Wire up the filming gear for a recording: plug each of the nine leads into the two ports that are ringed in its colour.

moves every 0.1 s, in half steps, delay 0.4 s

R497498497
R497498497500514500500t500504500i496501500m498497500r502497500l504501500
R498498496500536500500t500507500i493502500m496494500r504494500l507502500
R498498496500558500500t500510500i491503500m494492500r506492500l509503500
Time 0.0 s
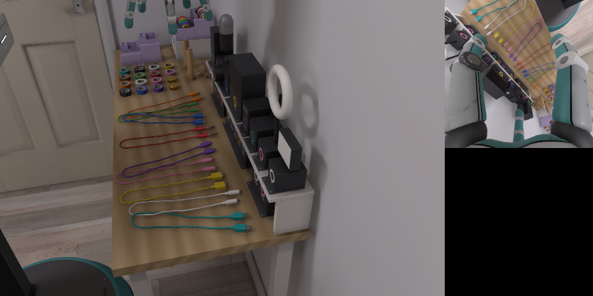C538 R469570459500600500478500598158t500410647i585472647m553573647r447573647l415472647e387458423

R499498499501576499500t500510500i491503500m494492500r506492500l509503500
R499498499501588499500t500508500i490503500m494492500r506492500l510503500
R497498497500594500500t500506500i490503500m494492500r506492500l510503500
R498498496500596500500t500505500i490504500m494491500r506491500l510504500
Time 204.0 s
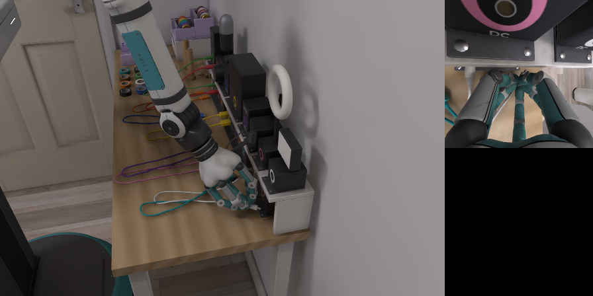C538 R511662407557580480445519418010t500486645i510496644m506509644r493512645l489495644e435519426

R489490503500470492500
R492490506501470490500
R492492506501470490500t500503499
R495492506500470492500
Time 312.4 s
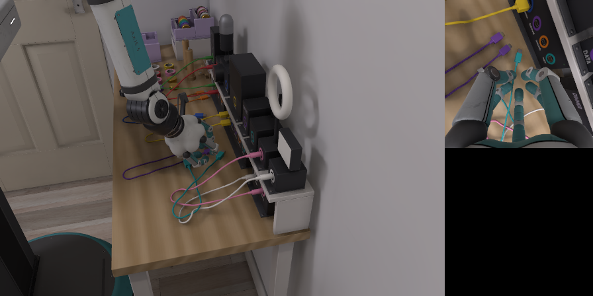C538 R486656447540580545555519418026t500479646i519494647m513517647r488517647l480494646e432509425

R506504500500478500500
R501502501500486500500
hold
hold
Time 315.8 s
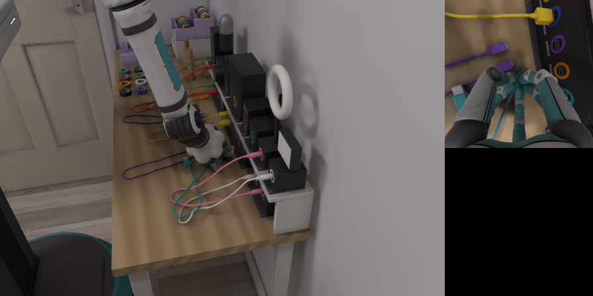C538 R494669460529579555573519435013t500484644i513496644m509511644r493512644l487494643e438526431

hold
Rt500502499
hold
hold
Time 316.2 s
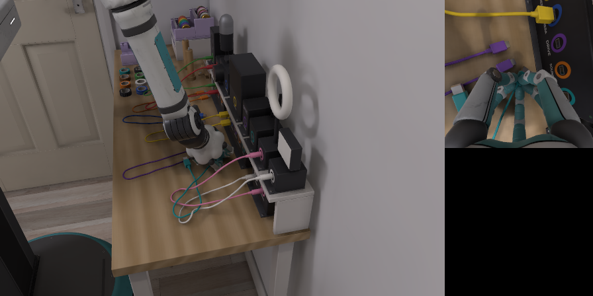C538 R494670460529579555573519435012t500484645i512496643m509511644r494511643l488493643e438526430

R496500499503500500500
R496500499510500495500
R496500496518500492500i499501500l501503500
R497498494522500488500
R496498496521500489500
R497496497514500494500r499497500
R497494500i499500499m498498499
R497490500
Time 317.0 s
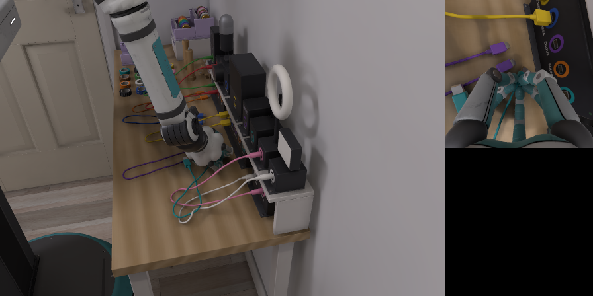C538 R493669460532572562574522437012t500485644i511496643m509511644r494511643l489493643e438530426

R499486499i499500500m499499500r499498499
R499482499t500500501i501500501r499498500l500502500
R497478500i500501500r500498499l501503499
R497478500t500502500i498501499m499498499r501496499l502503499
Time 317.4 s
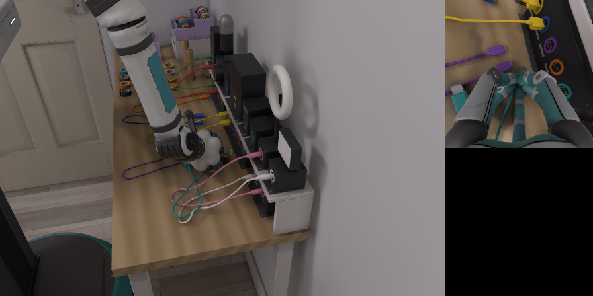C538 R493668460534566567575524438011t500485644i511496643m508511644r494511644l488494644e437531424

Rm498497499l503503498
R500496500t500502499
Rt500501500i500500501m499499500r500497499l502502500
Rt500499500i501500501m500500501r500498499l501502500
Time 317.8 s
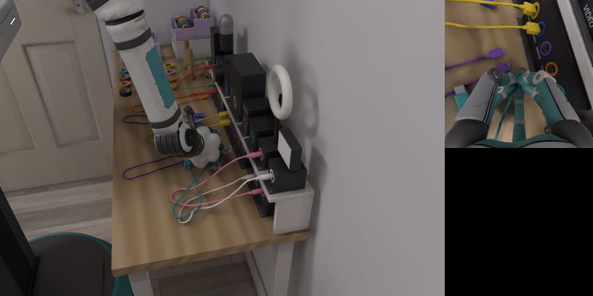C538 R493664460535566567575524438012t500485645i511496644m508511644r493512644l487494644e437527424

hold
R499492499t500501500i500501500m500499500
R499486499i499501500m499499499r500497499
R499488499m499498499r501496499l503503499
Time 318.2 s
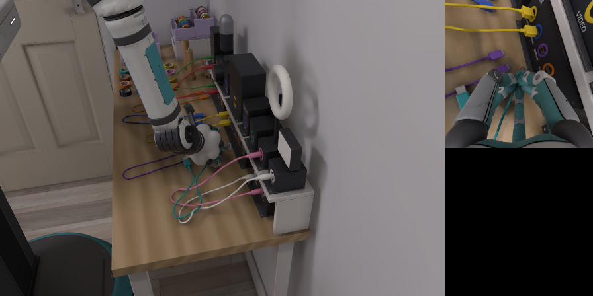C538 R493664460534566567575524438010t500486645i511496644m507510644r493511645l488494645e437527424

Rt500502499i497501499m498497498r502495498l504503498
Rt500503499i496501499m498497498l505503498
Ri496501498m497496497r502494497l505504497
Rt500501500i499501500m499498500r500496499l502503499
